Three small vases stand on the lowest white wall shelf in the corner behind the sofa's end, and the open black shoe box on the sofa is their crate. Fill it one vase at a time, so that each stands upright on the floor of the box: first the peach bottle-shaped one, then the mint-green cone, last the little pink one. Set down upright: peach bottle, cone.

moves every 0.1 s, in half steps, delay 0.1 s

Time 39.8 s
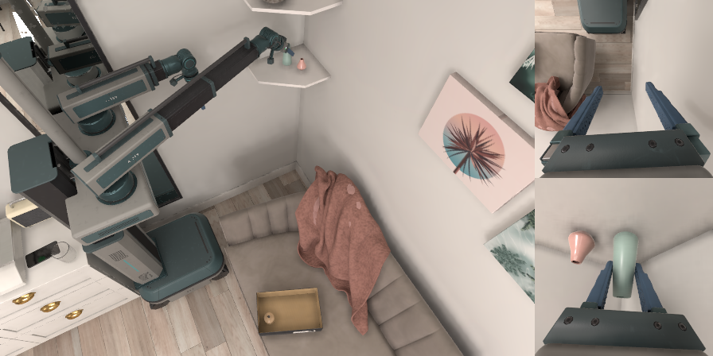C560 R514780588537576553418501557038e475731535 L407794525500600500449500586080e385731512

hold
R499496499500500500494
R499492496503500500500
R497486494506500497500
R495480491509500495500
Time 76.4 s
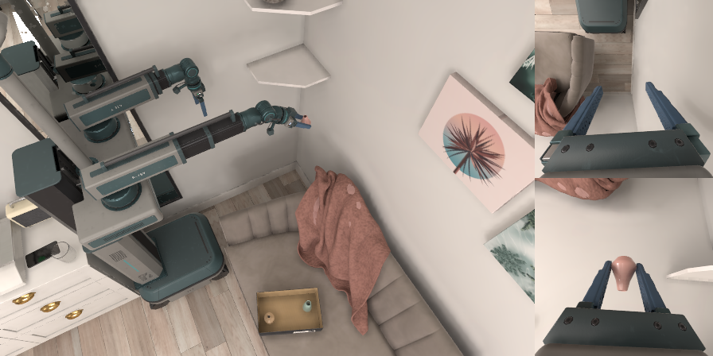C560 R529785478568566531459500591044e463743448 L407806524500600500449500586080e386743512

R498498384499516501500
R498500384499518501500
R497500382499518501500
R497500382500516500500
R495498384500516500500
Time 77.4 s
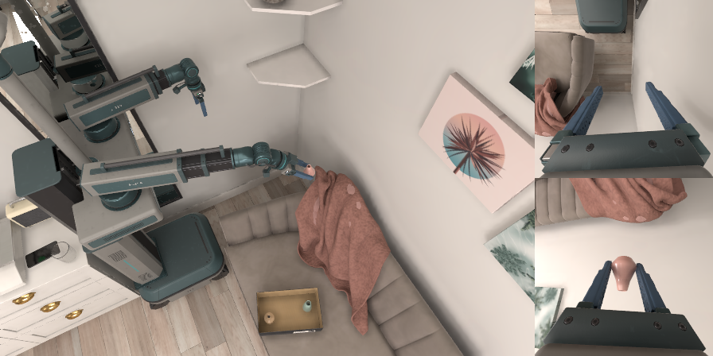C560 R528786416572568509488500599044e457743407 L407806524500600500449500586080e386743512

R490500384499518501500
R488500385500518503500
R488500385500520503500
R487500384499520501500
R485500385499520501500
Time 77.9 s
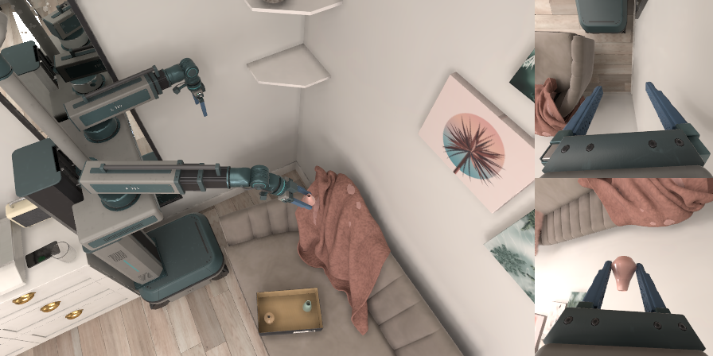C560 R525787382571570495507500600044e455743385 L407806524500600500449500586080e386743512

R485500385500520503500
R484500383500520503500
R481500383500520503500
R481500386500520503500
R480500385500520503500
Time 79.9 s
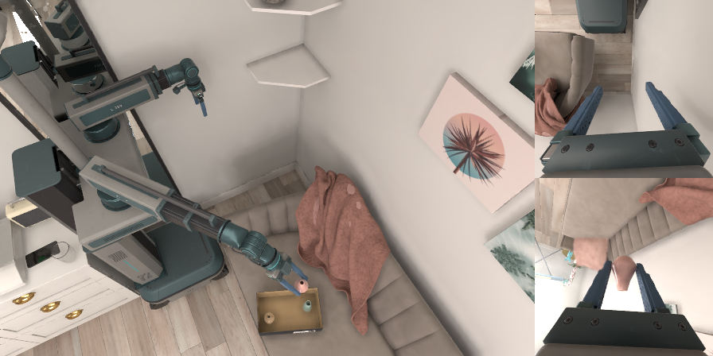C560 R513789311559574467548500588044e454743342 L407806524500600500449500586080e386743512

hold
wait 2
R497498500
R497502500 L497504500
R497508500e500512500 L499510501e500512500
R497516500e500520500 L499518501e501520501
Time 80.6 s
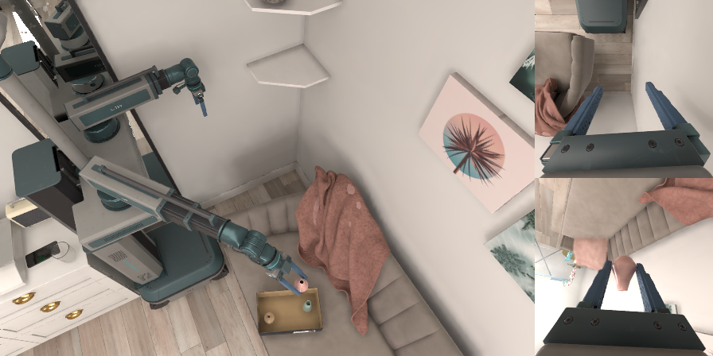C560 R513790311559574467548500588044e453743343 L407806524500600500449500586080e385743512

R499522501e500524500 L499524501e500524500
R499528501e500532500 L497530500e500532500
R499534501e500538500 L497536500e500538500
R497540500e501542499 L497542500e500542500
R497546500e503544497 L497548500e500544500
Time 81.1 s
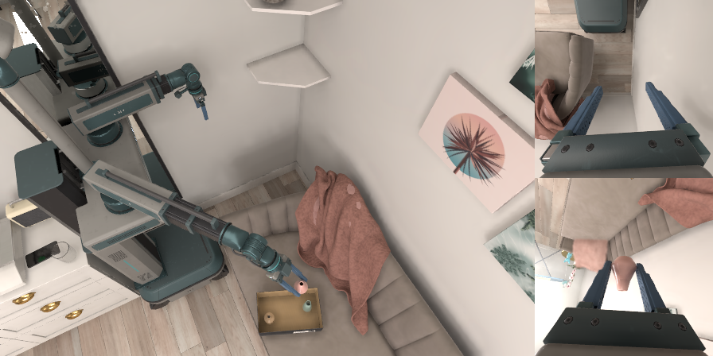C560 R513798311559574467548500588044e454753343 L407814524500600500449500586080e386753512

R497552500e504546496 L499554501e500546500
R497556500e507544496 L499558501e501544501
R499554501e506546497 L499558501e500546500
R499550501e501544499 L497558500e500544500
R497548503e500544500 L497556500e500544500
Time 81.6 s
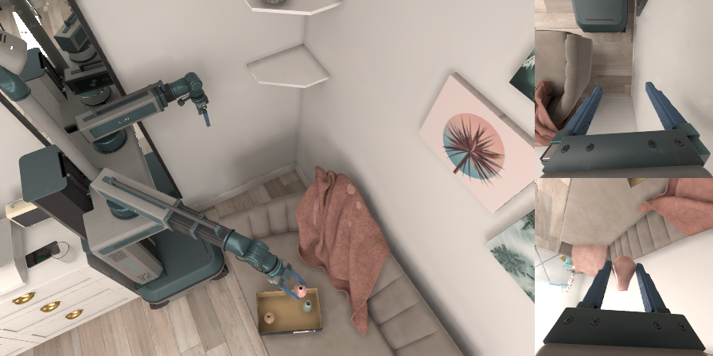C560 R513812311558575468548500588044e454765342 L407827524500600500449500586080e386765512

R497550500e500544500 L497558500e500544500
R497550500e501546499 L499558501e500546500
R497548500e500544500 L499556501e500544500
R499548501e500544500 L499556501e500544500
R499548501e501546499 L497558500e500546500
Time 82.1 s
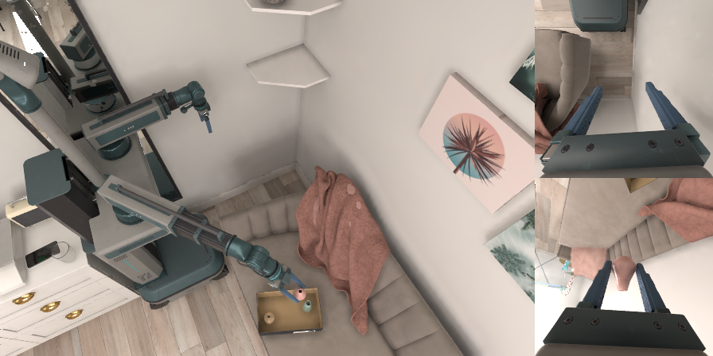C560 R513824311558575468548500588044e454778342 L407839524500600500449500586080e386778512

R497550500e501544499 L497558500e500544500
R497550500e501544499 L497558500e500544500
R497548500e500546500 L499556501e500546500
R499548501e500544500 L499556501e501544501
R499548501e500544500 L499556501e500544500
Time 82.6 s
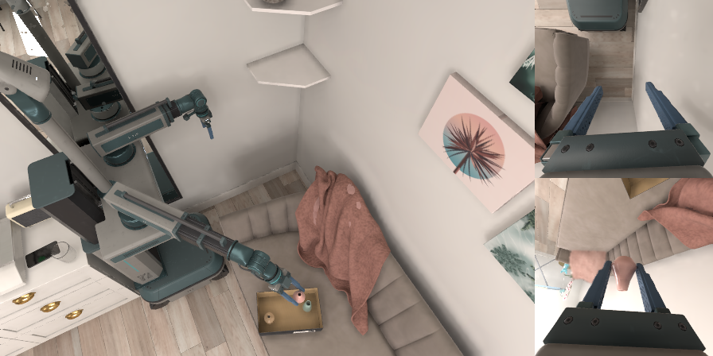C560 R513835311558575468548500588044e454788342 L407851524500600500449500586080e385788512

R499550501e501544499 L497556500e500544500
R497550500e501544499 L497558500e500544500
R497548500e500544500 L497556500e500544500
R497546500e500544500 L500556500e503544500
R499548501e500544500 L500556500e503544500
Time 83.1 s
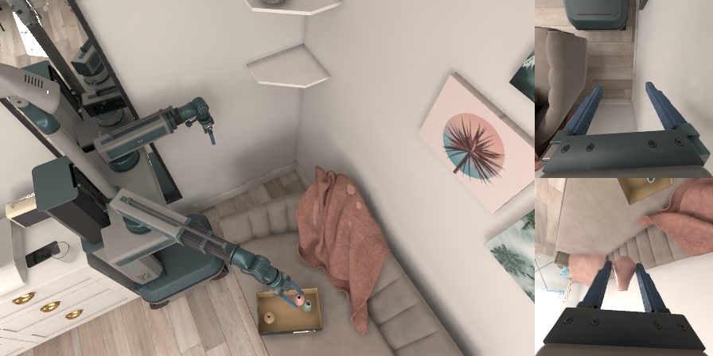C560 R513848311558575468548500588044e454800342 L407863524500600500449500586080e385800512

R499548501e501544499 L499556501e500544500
R499550501e501544499 L497558500e500544500
R497548500e501544499 L497556500e500544500
R497550500e501544499 L499558501e500544500
R497548500e500546500 L499556501e501546501
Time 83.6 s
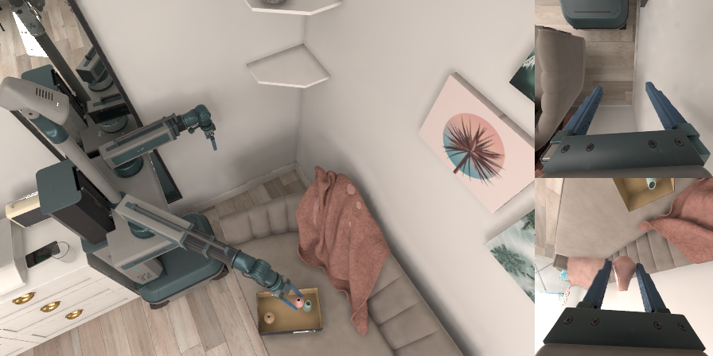C560 R513860311558575468548500588044e454813343 L407876524500600500449500586080e385813512

R499548501e500546500 L499556501e500546500
R499550501e501544499 L497558500e500544500
R499548501e501544499 L497556500e500544500
R499548499e501544499 L500556500e500544500
R497548500e501544499 L500556500e503544500
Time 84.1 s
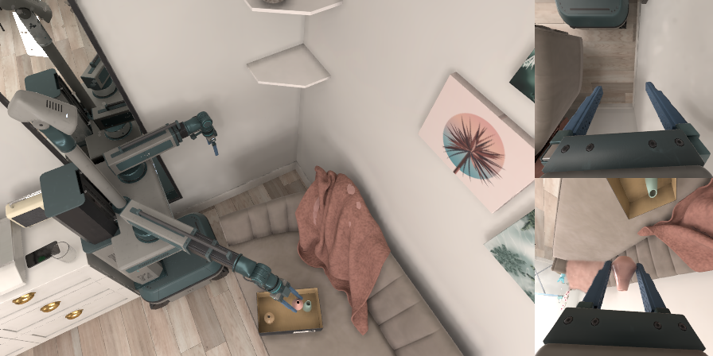C560 R513873312558575468548500588044e454825343 L407888524500600500449500586080e385825512

R499548501e501544499 L499556501e500544500
R499546501e500544500 L497554500e500544500
R499540501e499544501 L497548500e500544500
R497534500e494542503 L497540500e500542500
R497524500e497530500 L499528501e501530501
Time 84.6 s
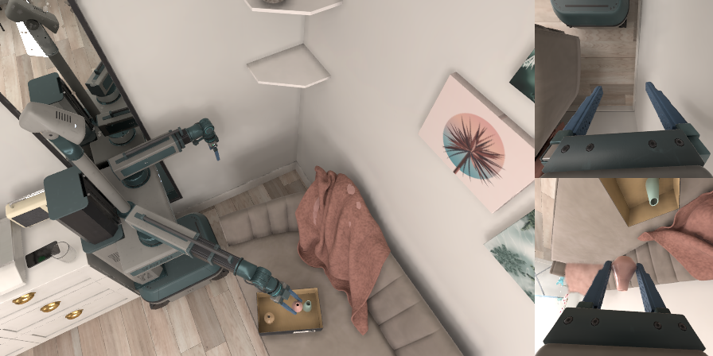C560 R513885311559574468548500588044e454838343 L407901524500600500449500586080e385838512

R499514499e500518500 L500516500e501518501
R500506500e500510500 L500508500e503510500
R499502501
hold
hold
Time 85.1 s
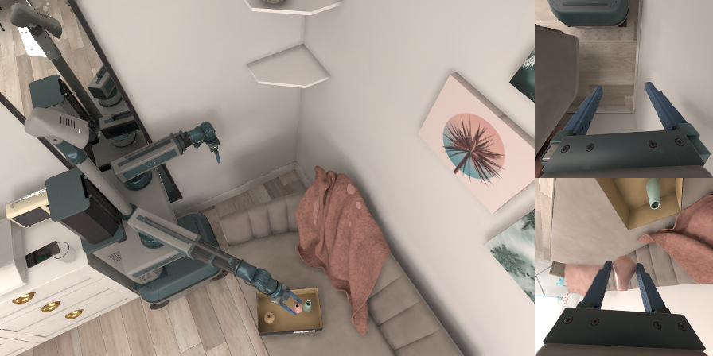C560 R513889311559574467548500588044e454843343 L407906524500600500449500586080e386843512

hold
L499500501
R497504500e500508500 L497506500e500508500
R497512500e500516500 L497514500e500516500
R500520500e500524500 L499522501e500524500
R500528500e500532500 L499530501e501532501
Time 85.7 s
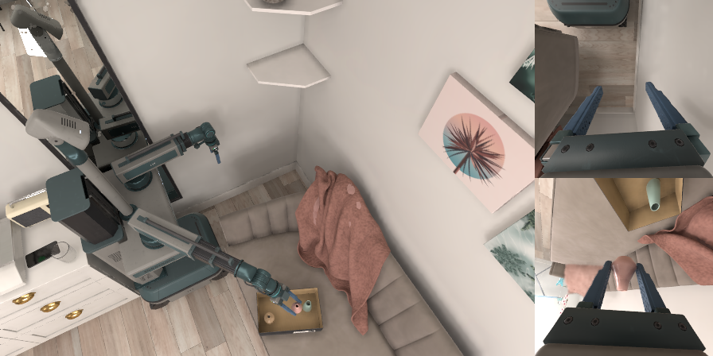C560 R513891311559574467548500588044e453844343 L407908524500600500449500586080e385844512

R499536501e500538500 L500538500e500538500
R497544500e501544499 L499544499e501544499
R499550501e503546497 L500552500e500546500
R500556500e507544496 L499558501e500544500
R499554501e506546497 L499558501e500546500
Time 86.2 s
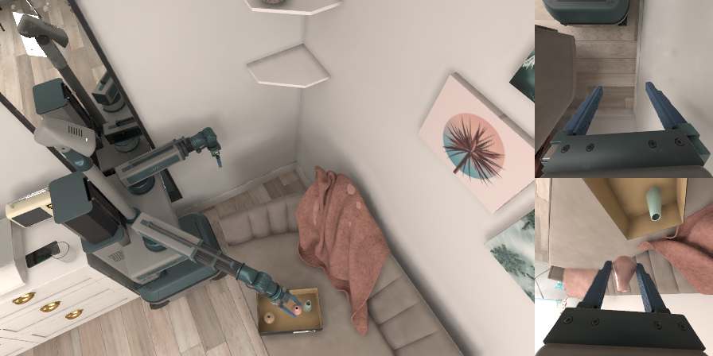C560 R513904312558575468548500588044e454857343 L407920524500600500449500586080e386857512

R497552500e503546497 L497558500e500546500
R497548500e500544500 L497556500e500544500
R500546500e500544500 L499554501e500544500
R500550500e501546499 L500558500e501546501
R499550501e501544499 L500558500e501544499
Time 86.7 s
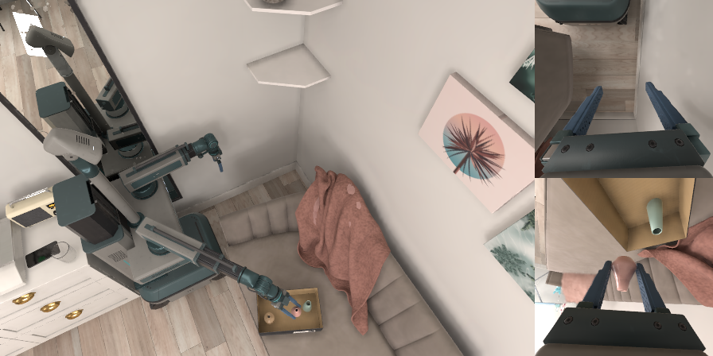C560 R513917311558575468548500588044e454870342 L407933524500600500449500586080e386870512

R497550500e500546500 L499558499e500546500
R497550500e500546500 L499558501e500546500
R499550501e501544499 L499558501e500544500
R499546501e500544500 L499554501e500544500
R500546500e500544500 L499556499e500544500
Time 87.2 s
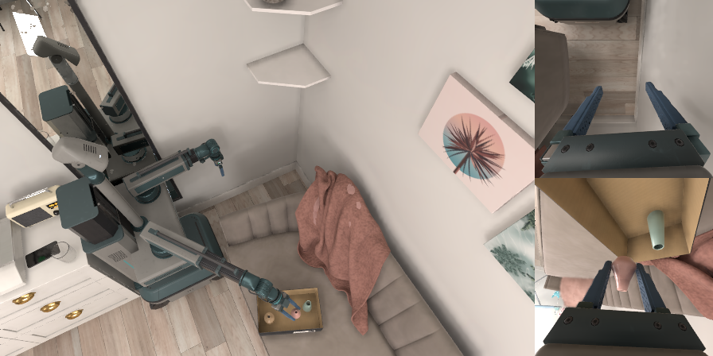C560 R513928312558575468548500588044e454880342 L407944524500600500449500586080e386880512

R499548499e501544499 L499554499e500544500
R499548499e501544499 L500556500e500544500
R499548501e500544500 L499554501e501544501
R499550501e503544500 L499558501e500544500
R499550501e501546499 L499556501e500546500
